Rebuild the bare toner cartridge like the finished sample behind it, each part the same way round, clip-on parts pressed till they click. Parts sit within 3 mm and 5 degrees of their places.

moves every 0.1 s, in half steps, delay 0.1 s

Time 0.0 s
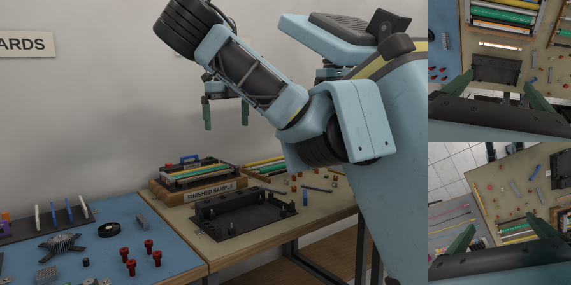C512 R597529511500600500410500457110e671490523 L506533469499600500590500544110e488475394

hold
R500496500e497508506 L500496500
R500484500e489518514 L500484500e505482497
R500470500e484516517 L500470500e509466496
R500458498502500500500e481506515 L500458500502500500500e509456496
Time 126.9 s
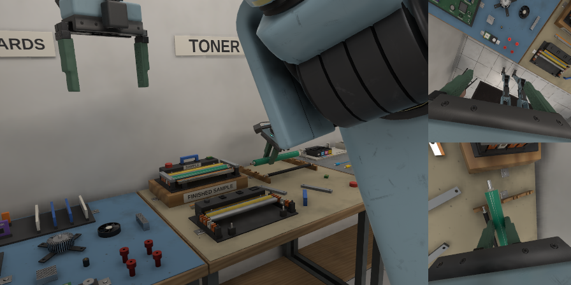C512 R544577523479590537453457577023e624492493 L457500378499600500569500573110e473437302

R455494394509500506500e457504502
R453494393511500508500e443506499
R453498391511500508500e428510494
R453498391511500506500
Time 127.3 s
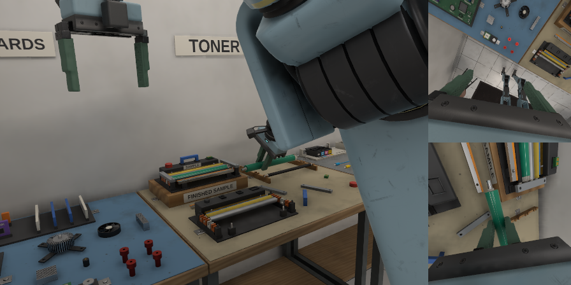C512 R534575500474586544455449574023e614492493 L457500378499600500569500573110e473438302

R455502392511500506500
R455506394511500506500
R453504393511500506500e394524468
R453506391509500506500e390526457
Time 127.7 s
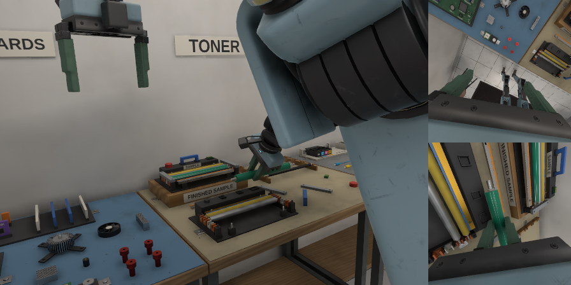C512 R524575476470581551458441569023e595497490 L457500378499600500569500573110e473437302

R455510392509500506500e394534447
R459516396509500506500e399540440
R461520407507500505500e414538437
R466524420504500503500
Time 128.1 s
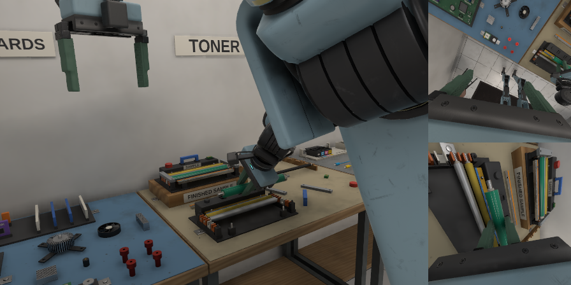C512 R513577453467575557461434564023e572504479 L457500378499600500569500573110e473437302

R478526445
R490534468500500500500
R494528487
R498518498
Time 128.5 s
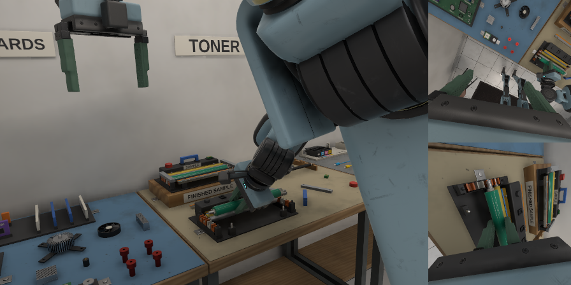C512 R508583440466573559462432563023e561511469 L457500378499600500569500573110e473437302

hold
hold
hold
R500500500
hold
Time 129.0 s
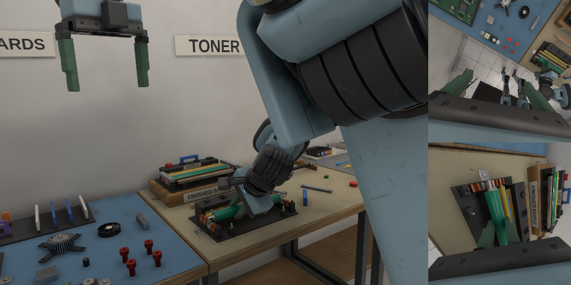C512 R508586439465573558462432563023e561513468 L457500378499600500569500573110e473437302

hold
R500502500
R500504500502498500500
R500508500
R500510500
R500512500
